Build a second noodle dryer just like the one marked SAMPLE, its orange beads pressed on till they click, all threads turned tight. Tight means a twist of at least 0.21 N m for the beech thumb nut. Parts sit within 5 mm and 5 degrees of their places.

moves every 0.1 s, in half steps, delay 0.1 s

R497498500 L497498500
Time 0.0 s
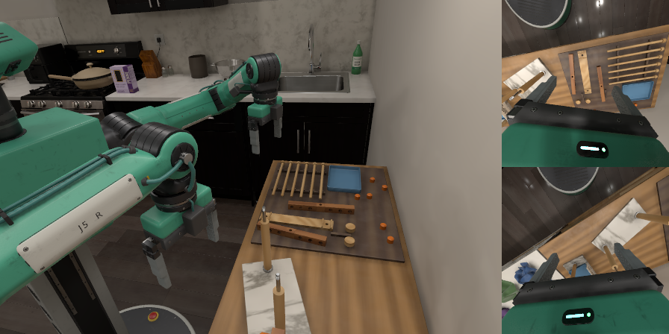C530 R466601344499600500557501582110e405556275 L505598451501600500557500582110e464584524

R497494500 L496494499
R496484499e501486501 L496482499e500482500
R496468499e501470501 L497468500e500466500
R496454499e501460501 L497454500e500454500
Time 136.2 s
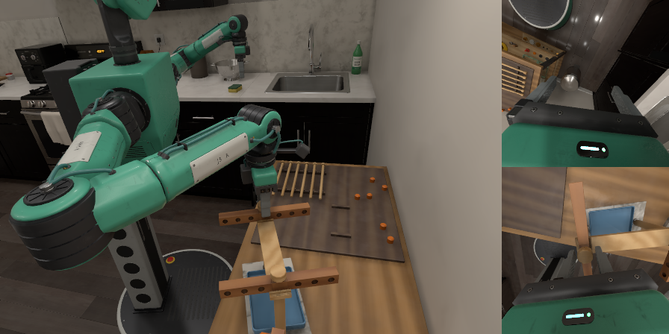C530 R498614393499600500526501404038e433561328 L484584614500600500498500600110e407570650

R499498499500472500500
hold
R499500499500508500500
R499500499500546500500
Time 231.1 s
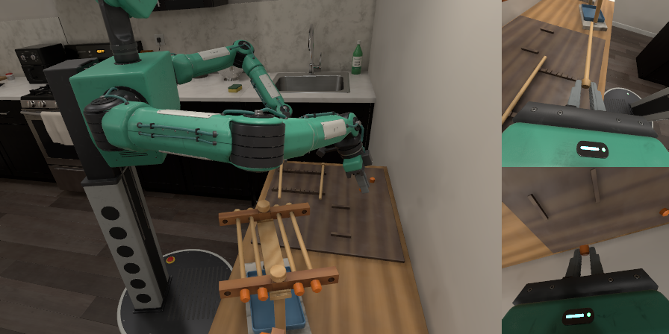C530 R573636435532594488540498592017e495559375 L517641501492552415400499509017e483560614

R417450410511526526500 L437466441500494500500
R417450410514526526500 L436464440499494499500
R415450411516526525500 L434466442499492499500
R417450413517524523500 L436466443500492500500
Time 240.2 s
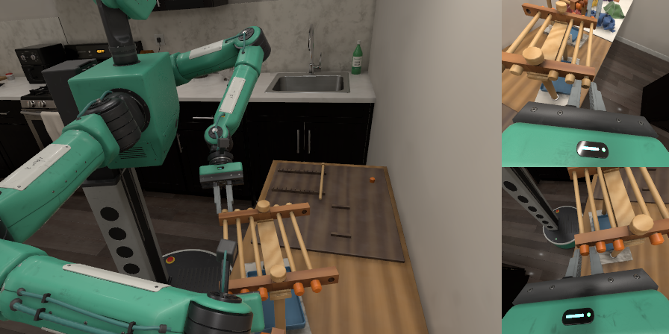C530 R480619336493571570599500510017e396570326 L477617397508554416401500490017e498540518

hold
hold
R498498506 L498498496
R498498509 L498498490
R496498510 L498498490
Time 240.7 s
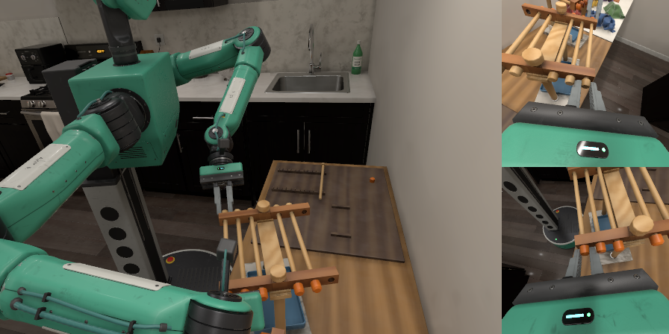C530 R480619337493571570600500510017e396570326 L477617396508554416401500490017e497539517

R497498513 L500496492500500500500
R497498516503500500500 L501496490
R497498516 L499498489
L498498490
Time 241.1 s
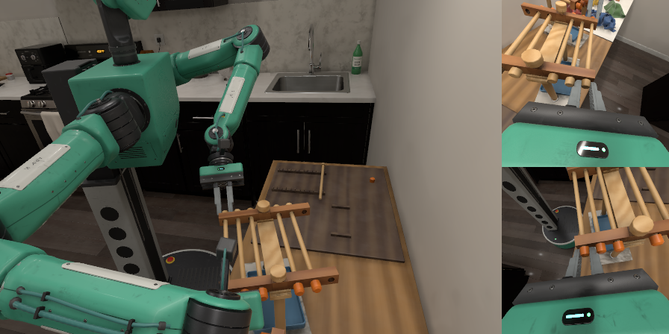C530 R480619337494571570600500509017e395570326 L477617395508554417401499490017e497538516

hold
R496498507 L497496500
R497498500 L496498504
R498498496 L496498507
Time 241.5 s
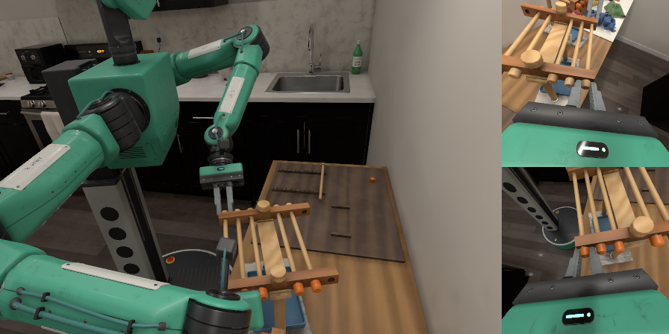C530 R480619337493571571600500510017e396570326 L477617396509554416401500490017e497539516

R498498493 L496498510
R498498496 L498498509
hold
hold
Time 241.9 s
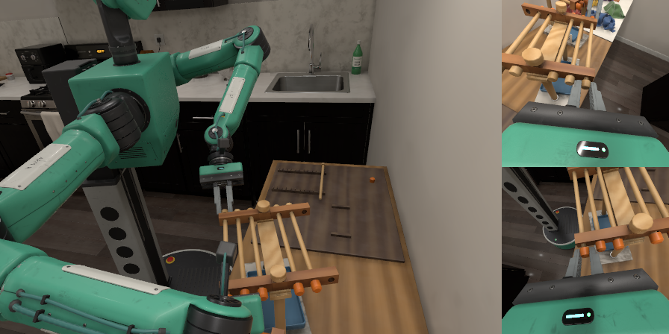C530 R480619336493571571600500510017e396570326 L477617397508554416401500490017e497539517

hold
R498496506 L499498499
R496496510 L500498494
R496498510 L498498493
hold
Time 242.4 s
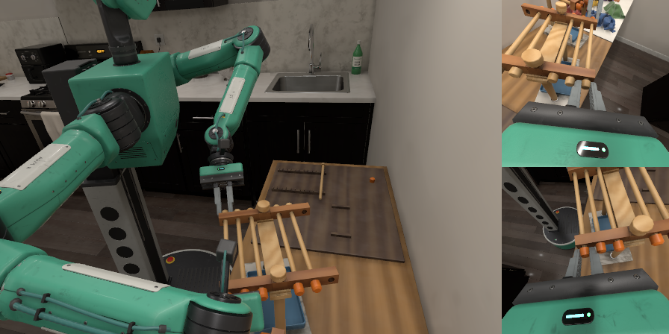C530 R480619337493571570600500510017e396570326 L477617396508554416401500490017e497539517

L497498500
R499496504
hold
hold
L497498497
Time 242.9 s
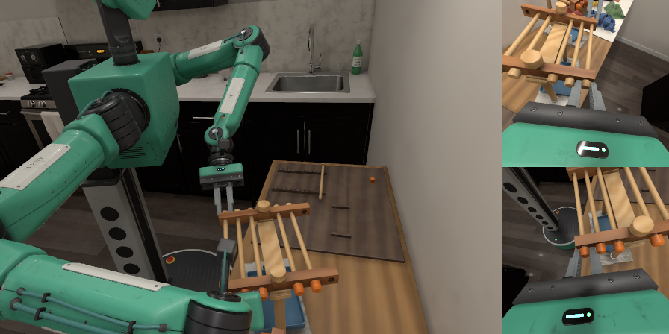C530 R480619337493571570600500510017e396570326 L477617395509554416401500490017e497539516

hold
R496498504 L498498496
hold
hold
hold
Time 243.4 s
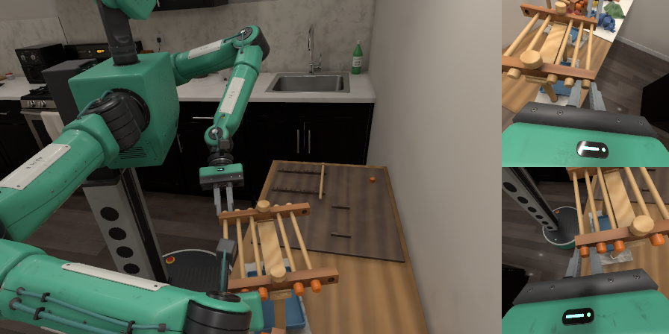C530 R480619337493571570600500510017e396570326 L477617395508554416401500490017e497539516

R499498504500500500510 L497498500500500500510
R499498501500500500506 L497498503500500500506
R500498492 L498498511
R500498482 L497498521
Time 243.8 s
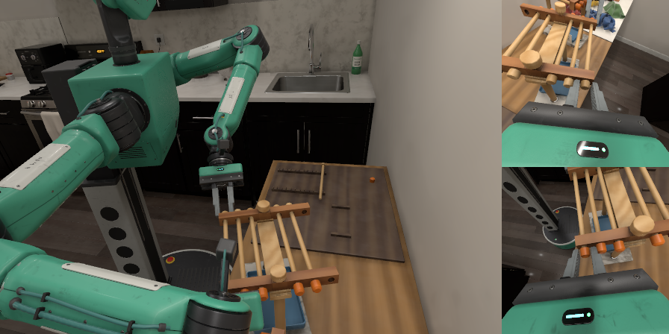C530 R480619336493571570600500510023e396569326 L477617396508554416401500490023e497539516

R500496479 L496498526
R500496482 L496498523
hold
R497498497 L498498506
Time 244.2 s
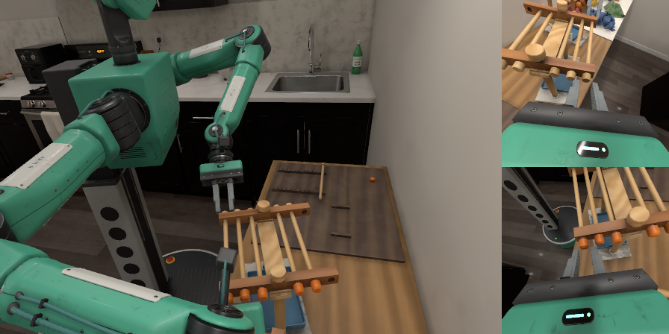C530 R481619332493571570600500510023e398569326 L477617400508554416401499490023e498539519

R497498500
R497498500500500500477 L499498501500500500477
hold
hold
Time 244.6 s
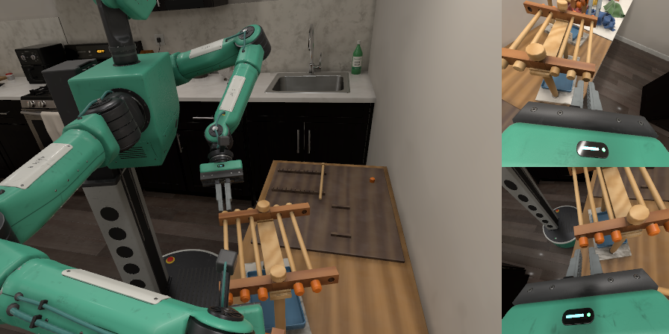C530 R481619332493571570600500510000e398569325 L477617400508554416401499490000e498539520

L497498503
R498496509 L499498499
R497496516 L500498492
R497498516 L498498487
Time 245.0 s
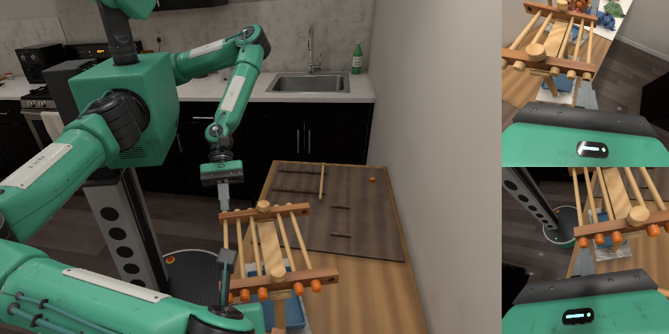C530 R481619333493571570600500509000e397569326 L477617399508554416401499490000e498539519

R497498516 L498498487
R496498520 L501498487
R496498523 L502498486
L501496484
